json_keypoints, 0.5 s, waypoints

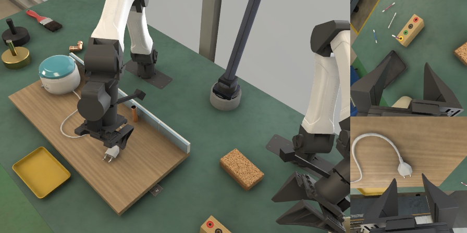R 396 -110 49, 32 9 -94, -20 98 3, 57. L 312 323 75, 59 -27 -76, -79 -41 -46, 75. Camera 698 335 734, -52 -41 -75, -62 78 0
{"right": {"points": [357.3, -120.9, 162.4, 403.5, -147.4, 48.1, 387.9, -72.0, 50.3]}, "left": {"points": [241.2, 355.0, 166.8, 274.7, 303.1, 53.4, 349.3, 342.1, 97.5]}}

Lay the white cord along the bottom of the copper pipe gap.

{"right": {"points": [370.9, -116.6, 130.8, 422.0, -140.0, 18.4, 402.6, -68.5, 19.2]}}
